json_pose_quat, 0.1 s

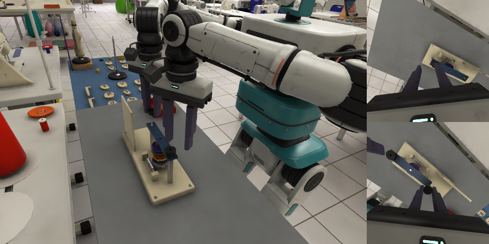R 476 -89 178, 0 0 -100, 51 -86 0, 28. L 474 100 192, 0 0 -100, 57 -82 0, 44. Base. Camera 673 502 532, -39 -75 -54, -90 44 4
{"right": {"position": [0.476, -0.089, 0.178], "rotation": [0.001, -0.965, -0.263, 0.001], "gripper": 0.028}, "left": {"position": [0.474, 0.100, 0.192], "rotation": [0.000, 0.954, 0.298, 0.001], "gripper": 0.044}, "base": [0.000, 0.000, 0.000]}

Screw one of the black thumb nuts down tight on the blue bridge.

{"right": {"position": [0.484, -0.077, 0.166], "rotation": [0.002, -0.965, -0.264, -0.003], "gripper": 0.000}, "left": {"position": [0.458, 0.143, 0.198], "rotation": [-0.001, 0.954, 0.298, 0.000]}}
